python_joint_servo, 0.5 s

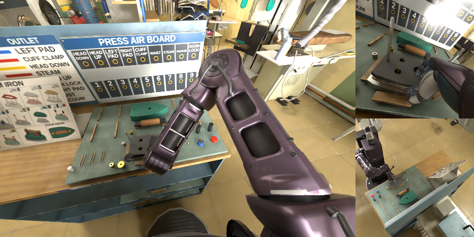R joints 109 -1 -129 130 -141 76 -15, 389 80 54, 12 31 -94, 98 -18 6, 20, tips 12 17 92, 14 61 93, 5 38 53, -8 36 47, -18 35 43. Torso joints 728. Base. Head -6 47. Camera 131 -9 518, 68 -7 -73, -10 -99 0
arm.servo_j([1.894, -0.015, -2.256, 2.275, -2.467, 1.334, -0.263])
arm.gripper.move(0.020)
arm.move_thumb(0.012, 0.017, 0.092)
arm.move_index(0.014, 0.061, 0.093)
arm.move_middle(0.005, 0.038, 0.053)
arm.move_ring(-0.008, 0.036, 0.047)
arm.move_little(-0.018, 0.035, 0.043)
torso.move(0.728)
base.move(0.000, 0.000, 0.000)
head.move(-0.105, 0.821)

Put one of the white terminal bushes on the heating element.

arm.servo_j([1.990, 0.023, -2.181, 2.320, -2.367, 1.317, -0.307])
arm.gripper.move(0.024)
arm.move_thumb(0.013, 0.014, 0.090)
arm.move_index(0.014, 0.065, 0.091)
arm.move_middle(0.005, 0.036, 0.061)
arm.move_ring(-0.008, 0.033, 0.053)
arm.move_little(-0.018, 0.033, 0.048)
